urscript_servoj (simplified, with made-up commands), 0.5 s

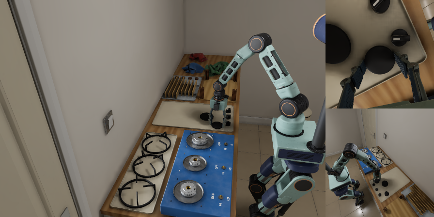R joints 36 35 9 116 -10 30 -94, 414 -201 875, 0 0 -100, -96 26 0, 75. Torso joints 391. Base. Camera 339 1294 1886, 24 -82 -51, -97 -25 -5
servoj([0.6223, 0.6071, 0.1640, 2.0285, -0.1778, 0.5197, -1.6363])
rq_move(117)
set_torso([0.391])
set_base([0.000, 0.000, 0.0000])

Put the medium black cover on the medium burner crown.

servoj([0.6277, 0.5565, 0.1766, 2.0325, -0.1645, 0.5653, -1.6334])
rq_move(134)
